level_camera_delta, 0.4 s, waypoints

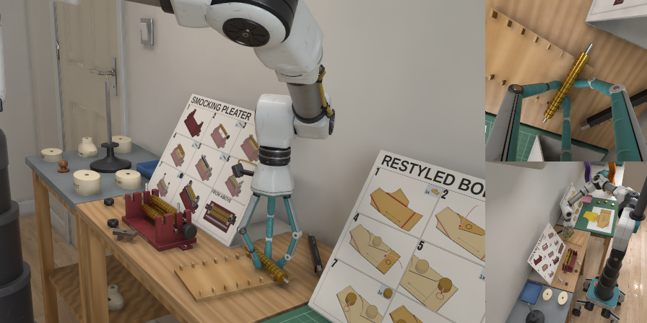R 61 480 957, -2 100 -1, 90 3 43, 29, tips 0 -18 200, 19 11 199, -18 11 199. Camera 500, 1 28 96, 100 -3 0

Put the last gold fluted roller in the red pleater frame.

R501500501501499500481t500515498i488492500m504494500
